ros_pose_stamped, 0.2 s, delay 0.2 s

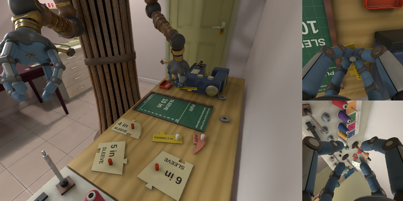R 642 -187 375, 74 7 -67, 67 -18 72, 60, tips 0 -40 179, 39 0 179, 0 39 179, -39 0 179. L 233 410 99, -14 14 -98, -99 1 14, 9, tips 0 14 178, 15 0 178, 0 -15 178, -14 0 178. Base. Camera 1058 36 557, -82 18 -55, 24 97 -5
right_pose: {position: {x: 0.6416, y: -0.1872, z: 0.3752}, orientation: {x: 0.694, y: 0.594, z: 0.331, w: 0.237}}
right_gripper: {position: 0.0596}
right_thumb: {thumb_x: 0.0000, thumb_y: -0.0398, thumb_z: 0.1786}
right_index: {index_x: 0.0393, index_y: 0.0000, index_z: 0.1785}
right_middle: {middle_x: 0.0000, middle_y: 0.0394, middle_z: 0.1785}
right_ring: {ring_x: -0.0394, ring_y: 0.0000, ring_z: 0.1785}
left_pose: {position: {x: 0.2333, y: 0.4098, z: 0.0992}, orientation: {x: -0.698, y: 0.709, z: 0.098, w: 0.000}}
left_gripper: {position: 0.0092}
left_thumb: {thumb_x: 0.0000, thumb_y: 0.0141, thumb_z: 0.1777}
left_index: {index_x: 0.0147, index_y: 0.0000, index_z: 0.1782}
left_middle: {middle_x: 0.0000, middle_y: -0.0147, middle_z: 0.1784}
left_ring: {ring_x: -0.0142, ring_y: -0.0003, ring_z: 0.1783}
base: {forward: 0.0000, left: 0.0000, turn_left: 0.000}

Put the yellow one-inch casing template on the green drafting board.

right_pose: {position: {x: 0.6421, y: -0.1872, z: 0.3749}, orientation: {x: 0.694, y: 0.594, z: 0.332, w: 0.236}}
right_gripper: {position: 0.0600}
right_thumb: {thumb_x: 0.0000, thumb_y: -0.0399, thumb_z: 0.1786}
right_index: {index_x: 0.0395, index_y: 0.0000, index_z: 0.1784}
right_middle: {middle_x: 0.0000, middle_y: 0.0396, middle_z: 0.1784}
right_ring: {ring_x: -0.0396, ring_y: 0.0000, ring_z: 0.1784}
left_pose: {position: {x: 0.3100, y: 0.3847, z: 0.0995}, orientation: {x: -0.794, y: 0.601, z: 0.088, w: -0.015}}
left_gripper: {position: 0.0000}
left_thumb: {thumb_x: 0.0000, thumb_y: -0.0072, thumb_z: 0.1630}
left_index: {index_x: -0.0179, index_y: 0.0001, index_z: 0.1544}
left_middle: {middle_x: 0.0000, middle_y: 0.0182, middle_z: 0.1542}
left_ring: {ring_x: 0.0185, ring_y: 0.0000, ring_z: 0.1544}
base: {forward: 0.0000, left: -0.0002, turn_left: 0.000}
